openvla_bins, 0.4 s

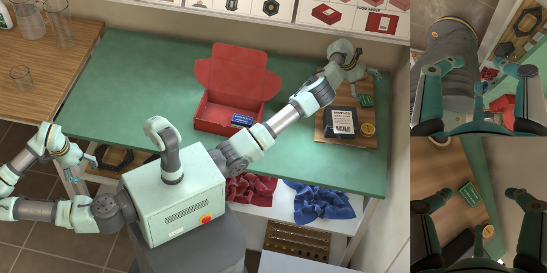R 636 -201 1981, 58 49 65, 44 49 -75, 105, tips 0 -60 147, 53 31 146, -52 30 147. L -433 116 1747, 25 50 83, -59 -60 54, 60, tips 0 38 147, 33 -19 146, -33 -19 146. Base. Camera 1553, -1 -62 -79

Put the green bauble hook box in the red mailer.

153 147 156 128 130 130 189 128 128 128 128 128 128 128 128 128 128 128 128 128 128 128 108 128 128 128 128 128 128 128 128 128 128 128 128
